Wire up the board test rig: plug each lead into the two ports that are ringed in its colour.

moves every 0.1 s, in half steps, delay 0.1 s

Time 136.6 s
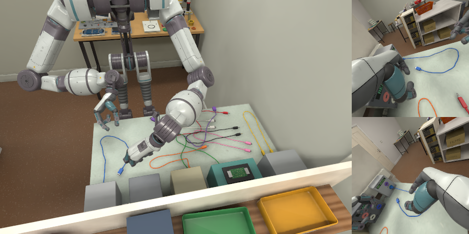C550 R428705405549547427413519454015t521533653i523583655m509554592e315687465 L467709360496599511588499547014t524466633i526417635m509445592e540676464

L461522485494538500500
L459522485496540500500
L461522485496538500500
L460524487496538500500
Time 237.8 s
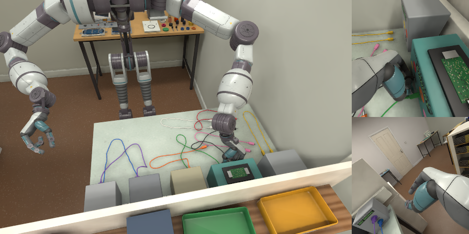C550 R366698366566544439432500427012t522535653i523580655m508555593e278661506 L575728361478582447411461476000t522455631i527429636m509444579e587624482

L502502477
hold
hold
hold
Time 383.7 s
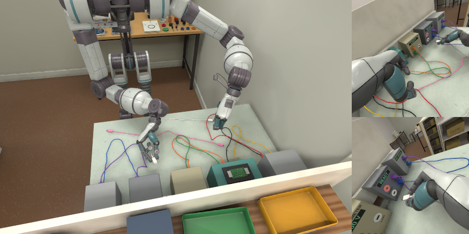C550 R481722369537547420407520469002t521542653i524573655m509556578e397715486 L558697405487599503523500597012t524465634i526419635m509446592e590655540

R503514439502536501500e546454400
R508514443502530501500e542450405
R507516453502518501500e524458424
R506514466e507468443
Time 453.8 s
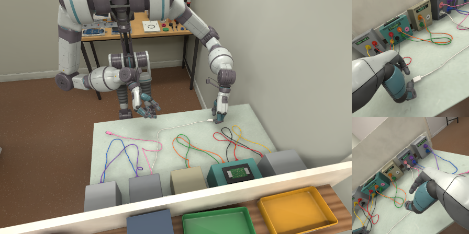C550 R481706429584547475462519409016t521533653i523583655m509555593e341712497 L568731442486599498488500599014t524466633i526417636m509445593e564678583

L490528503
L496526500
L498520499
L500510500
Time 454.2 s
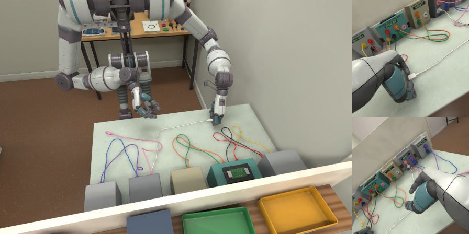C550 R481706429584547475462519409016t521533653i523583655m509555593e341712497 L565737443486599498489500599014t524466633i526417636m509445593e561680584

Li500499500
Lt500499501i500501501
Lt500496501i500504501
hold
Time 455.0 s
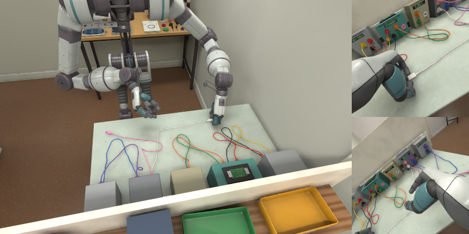C550 R481706429584547475462519409016t521533653i523583655m509555593e341712498 L565737443486599498489500599007t524462633i526424635m509445593e561680584

Li500504501
Lt500502500i500500501
Lt500500499i500501499m500500499
Lt501497499i501503498m500501496
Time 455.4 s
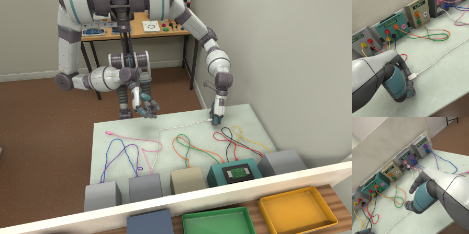C550 R481706429584547475462519409016t521533653i523583655m509555593e341712497 L565737443486599498489500599006t524462633i527426635m509445593e561680584

Lt501494498i501505497
Lm500500496
Lt501494499i501505499m500500496
Lm500500496
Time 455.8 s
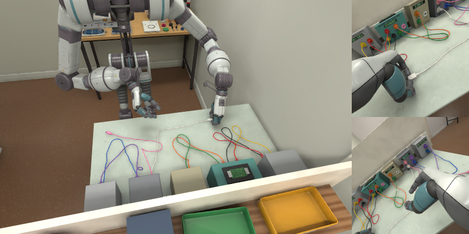C550 R481706429584547475462519409016t521533653i523583655m509555593e341712497 L565738443486599498489500599003t524460632i527427634m509446589e561680584

Lm500500496
Li501506498m500500496
hold
L500496500m500500496
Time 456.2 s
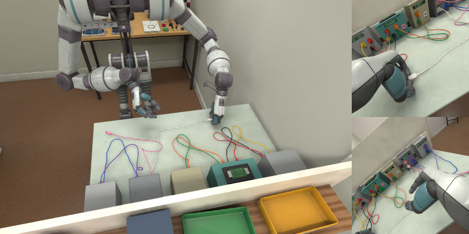C550 R481705429584547475462519409016t521533653i523583655m509555593e341712497 L565737443486599498489500599003t524460632i527427635m509446583e561680584

L498482499
L489468494500504500500
L471462485500508500500t501494498m500499498
L452468474500512500500t501496499i500504499
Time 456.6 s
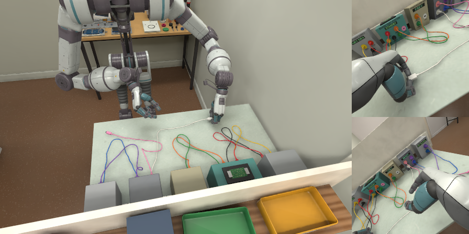C550 R481705429584547475462519409016t521533653i523583655m509555593e341712497 L564733443486599498490500600003t524460633i527427635m509446580e562679583

L436478465502514501500t501498499i500502499
L427486460502518501500m500500501
L424492459500518500500m500500502
R507504498 L424494459499520502500t500497499
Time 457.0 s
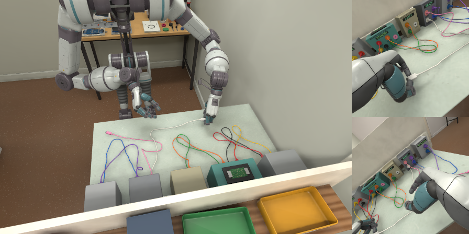C550 R481705429584547475462519409016t521533653i523583655m509555593e341712498 L551729435487599501501499600004t524461633i527427635m509445579e565680576

R523514496 L422496458499518502500
R542524490 L424496457499518502500
R556532487e550514491 L424498459500518500500
R568540485e558514488 L427496460500518500500i500503498m500500499
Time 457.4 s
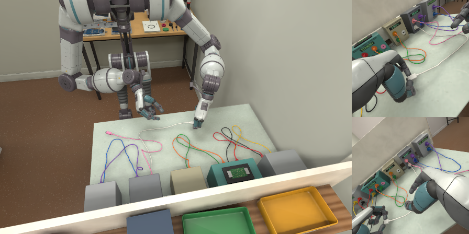C550 R487709428584547475462519409016t521533653i523583655m509555593e345713498 L535728427487599502513500599004t524460633i527427635m509445581e566684565

R573546482e566514490 L432496464499518502500t501496499i500504498
R570550484e563514496 L444496468499514502500m500500498
R562548487e555510497 L459496478499508502500t501495499
R547542490e541506498 L471498485499504502500t501498499i501502499
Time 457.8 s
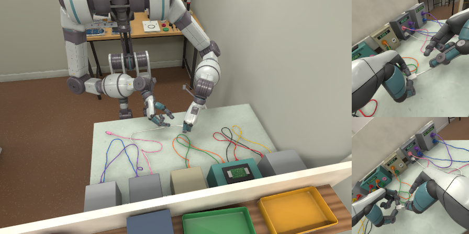C550 R501718425584547475462519409016t521533653i523583655m509555593e358716496 L523727420487599504524499597004t524460633i527427635m509445579e564688554

R531534492e526504499 L486498493m500500501
R518526496 Lm500500502
R509514499
L500500500
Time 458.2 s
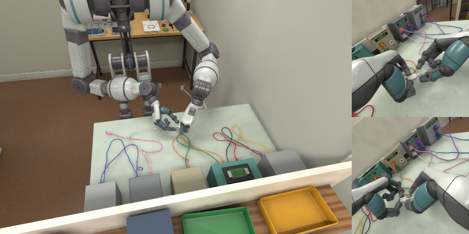C550 R507724423584547475463519409016t521533653i523583655m509555593e364717496 L520727418486599504525500597004t524461633i527427635m509445580e563690551

hold
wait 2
R507502498503500499500
R516502497505502498500
R520504497506502496500
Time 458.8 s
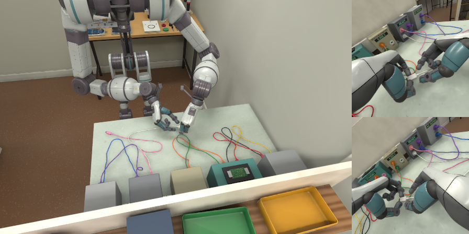C550 R507725423585547475463520409016t521533653i523583655m509555593e365717496 L520727418486599504525500597004t524461633i528427635m509445581e563690551

R520504499508502496500
R518504498
R517500496
hold
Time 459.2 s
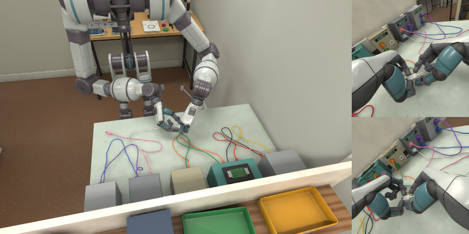C550 R511725423585547476462525411016t521533653i523583655m509555593e369718496 L520727418486599504525500597004t524461633i528427635m509445581e563690551

Li500503499m500500501
Rt502499500 Lt502497500m499500500
Rt502503500i500498500 Lt502496499i500504498m500500499
Rt502505500i500496500 Lt502495499i501505498m500500498
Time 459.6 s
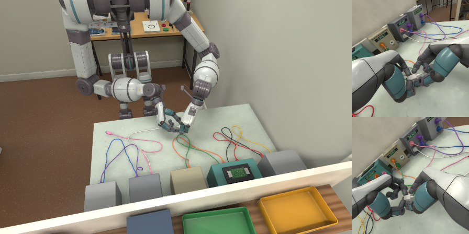C550 R512725422585547476462524411016t520533653i523583655m509555593e370718496 L520727418486599504525500597004t524460632i527427635m509445581e563690551

Rt502504500
Rt502504500i501496500 Lt502494498i501506497
Rt502504500i501496500
Rt502504500i501496500 Lt502494498i501507497
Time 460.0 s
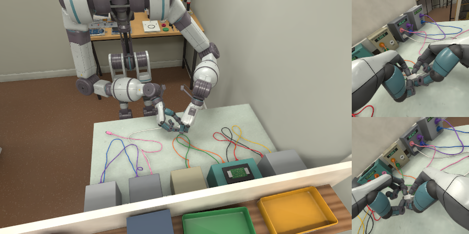C550 R513725423585547476462524411011t520536653i523580655m509555593e370718496 L520727418486599504525500597003t524459632i527427635m509445579e563690550

Rt502505500i500496500 Lm500499499
Rt502505500i500501500
Rt502505500
Rt502505500i500502500
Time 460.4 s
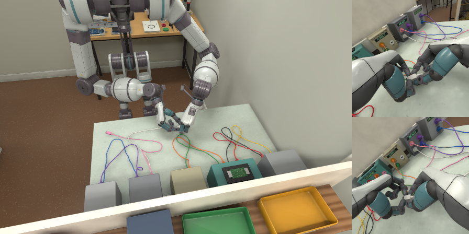C550 R512725422585547476462524411006t519540653i524576655m509555593e370718496 L520727418486599504525500597003t524459632i527427635m509444579e563690550

Rt502505500
Rt502503499i500498499
Rt503508497i501492498m500500497
Rt502501500i499500500m500500499
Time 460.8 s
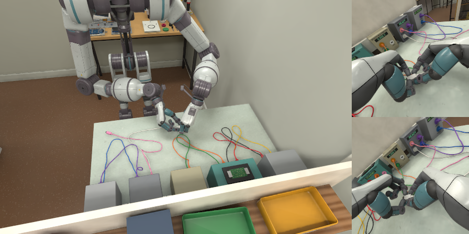C550 R513725423585547476462524411003t519542653i524578654m509555593e370718496 L520727418486599504525500597003t524459632i527427635m509444578e563690550

Rt502506499i500497500
Rt503512497i501492498m500500497
Rt504516495i502487496
Rm500500496
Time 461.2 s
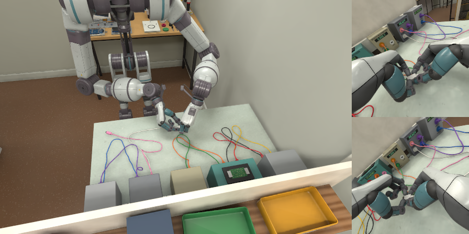C550 R513725423585547476462524411002t519544653i524576655m509555590e370718496 L520727418486599504525500597003t524459632i527427635m509444578e563690550

Rm500500496
Rm500500496
Rm500500496
Rm500500496
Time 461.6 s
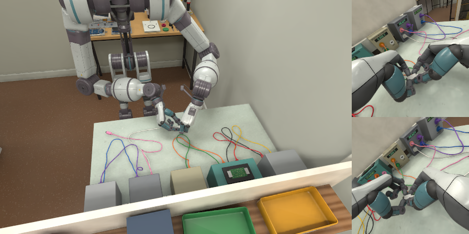C550 R513725423585547476462524411001t519544653i524576654m509555585e371718496 L520727418486599504525500597003t524459632i527427635m509444578e563690550

hold
Rt504517495i502486496m500500496 Lt501496499i501506497
Rt504521493i503482494 Lt500499500i500502499
Rm500501497 Lt500501500i500499500
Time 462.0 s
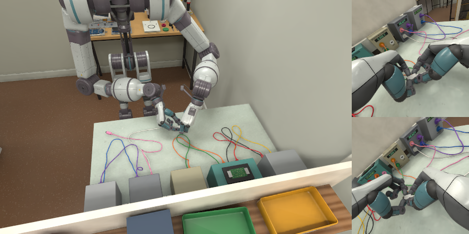C550 R513725423585547476462524411001t519544653i524576654m509555581e371718496 L520727418486599504525500597003t524459632i527427635m509444578e563690550

Rt505521493i503481493
Lt500501500i500499500
Lt500501500
Lt501504500i500497500
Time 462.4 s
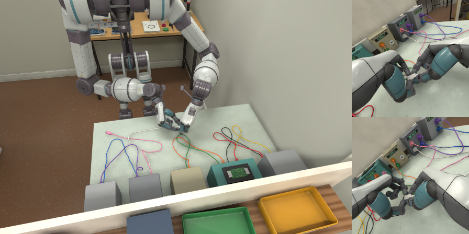C550 R513725422585547476462524411001t519545653i524576654m509556579e371718496 L520727418486599504525500597005t524460632i527425636m509444578e563690551

Lt500507501i499493499m500501504
Lt501508501i499493499m500502509
Lt500506501i499496500m500502509
L502498501t500502500m500501509
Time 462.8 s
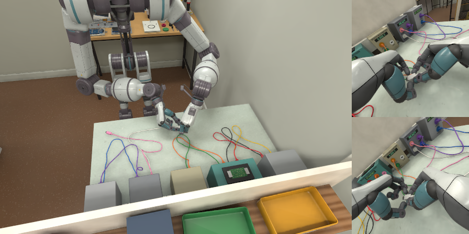C550 R513725422585547476462524411001t519545653i524576654m509556579e371718496 L520727418486599504525500597015t524467633i526418635m509446584e563690551

L509484499t500498500i500501500m500500506
R500498500 L520470499t500496500
R494492493e492498488 L531456507
R487488484500502500500 L538452523m500500501
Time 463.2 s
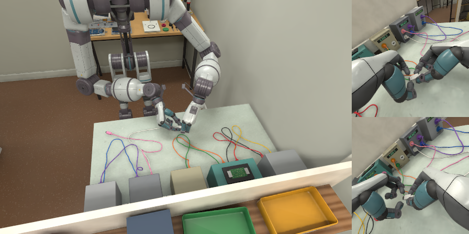C550 R513725422585547476462524411001t520545653i524576654m509556579e371718496 L522723418486599503525500597013t524466633i526418635m509446592e564689550

R484486468500510500500 L545450545e533460544
R487486455500518500500 L550450561500498500500
R493486444497528501500e550504508 L553452575
R495488438497536501500e569504511 L551454581
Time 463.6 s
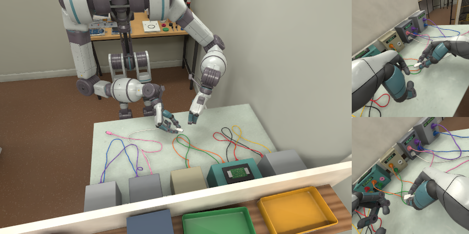C550 R510722415583546470455525414001t520545653i524576654m509556579e372718494 L532713428486599503524501597012t524465633i526419635m509446592e571681559

R498490437497540501500e581502511 L548458582502498501500
R497490435499542502500e586500509 L548460578e505454583
R497490433499542502500e589496501 L542464569
R499490434499542504500e580488474 L537470561
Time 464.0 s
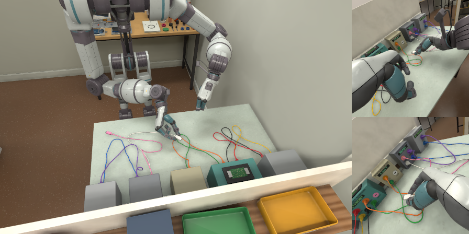C550 R508720401572547448434523429001t520545653i524576654m509556579e386718496 L542704444486599503523501597012t524465633i526419635m509446592e574669576

R501492434499540504500e565480439 L529476547
R500490432499540502500e556470412 L523482536
R498494431499540502500e553464404 L512492519502498501500
R500490432499540502500e558458402 L505496508
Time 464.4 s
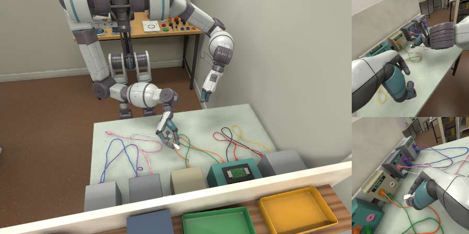C550 R507719387555547431417522449001t520545653i524576654m509556579e399715486 L547700454486599503523500597012t524465633i526419635m509446592e572665587

R502492432500540504500e562452404
R504494431501540503500e565444407
R506498432501540503500e570436411
R506504432501538503500e571432420
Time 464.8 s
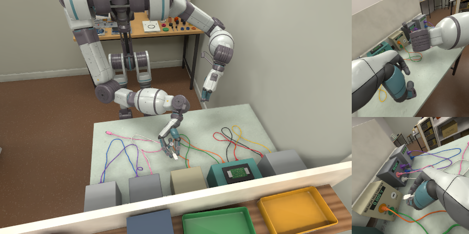C550 R507717373533547418406520474001t520545653i524576654m509556579e411706467 L548700454486599503522500597012t524465633i526419635m509446592e572665588

R507510434501532503500e573440442
R510512440502526501500e577456484
R508516456502514501500e563476509
R508514473e537490514
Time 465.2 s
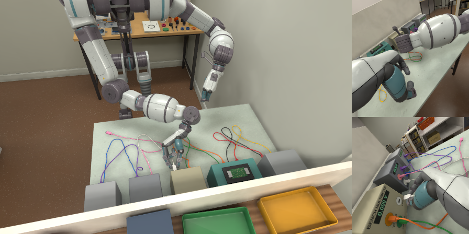C550 R507719359514547413402519495001t520545653i524576654m509556579e425694456 L548700454486599503522500597012t524465633i526419635m509446592e572665588

R502508484e516498508
R501504492t503521493e507500503
R499502497500500500500
hold
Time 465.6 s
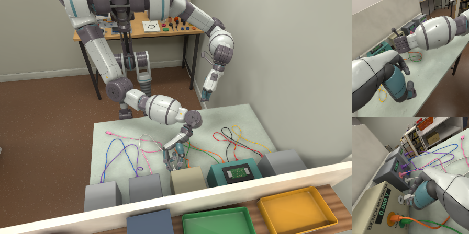C550 R508721356513547413402519495001t519545653i524576654m509556579e430692458 L547700454486599503522500597012t524465633i526419635m509446592e572665588

hold
hold
hold
R505498493504500500500
R508496490508498501500e505486481
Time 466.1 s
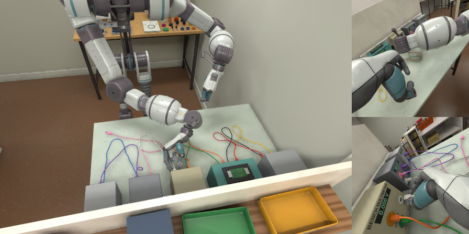C550 R508721357513547413402519495001t519545653i524576654m509556579e431692458 L548700454486599503522500597012t524465633i526419635m509446592e572665588

R509494488508498501500e501484475
R502500490e496486477
R501502492e499490485
R501498492e500492487
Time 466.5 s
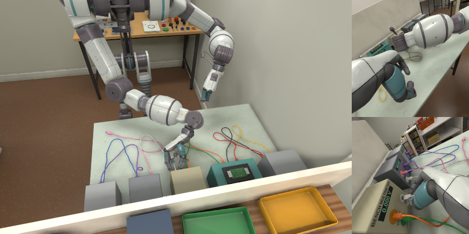C550 R509721355514551415402518496001t519545653i524576654m509556579e431690454 L548700454486599503522500597012t524465633i526419635m509446592e572665588

R502500494
hold
hold
hold
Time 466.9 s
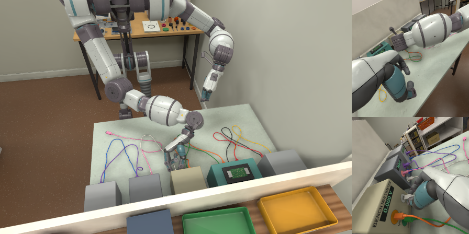C550 R509721354513551415402518496000t519546653i524577654m509556579e431689452 L548700454486599503522500597012t524465633i526419635m509446592e572665588

R501502496496500494500t504521493i504479493e506512524
R501502496492500488500t504522492i504478492e510524547
R501504498489500485500e515530561
R502500494488500487500e521524559
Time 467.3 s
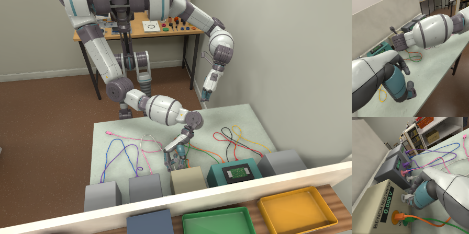C550 R510721354515549414403522495000t518546653i524577655m509556579e432691457 L547700454486599503522500597012t524465633i526419635m509446592e572665588

R504500491492500488500t505522492e524514550
R507498488495500492500e523504534
R506498483496500492500e519498518
R507500481498500493500e514496507
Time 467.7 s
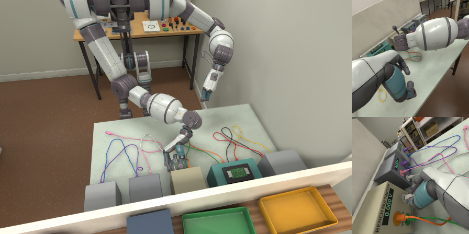C550 R510720353518544412405529495000t517547652i524578655m509556579e436694467 L547699454486599503522500597012t524465633i526419635m509446592e572665588

R506500479499500491500e509496504
R506498479e508494501
R507500481e507492494
R506502483499498502500
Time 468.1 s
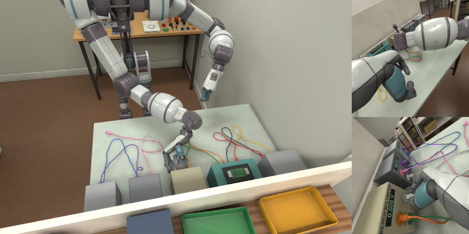C550 R510720352520543412406534495000t515548652i524578655m509556579e438694469 L547699454486599503522500597012t524465633i526419635m509446592e572665588

hold
R507500488497498501500
hold
hold
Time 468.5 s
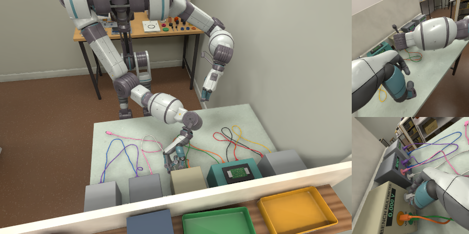C550 R510720351519543412406533495000t515549652i524578655m509556579e438694468 L547699454486599503522500597012t524465633i526419635m509446592e572665588

R505500487
R504500489
R504500491
R502500494
R501500496e494500493
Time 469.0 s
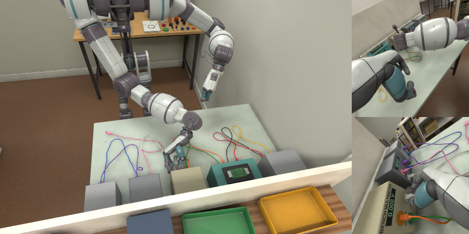C550 R510720351519543412406533495000t515549652i524578655m509556579e438694468 L547699454486599503522500597012t524465633i526419635m509446592e572665588

R501500498e492500493
Re496500494
R503498499t508518494i503478493
Rt506507497i501487496m500499505
R501498496t505494500i499498499m500501508
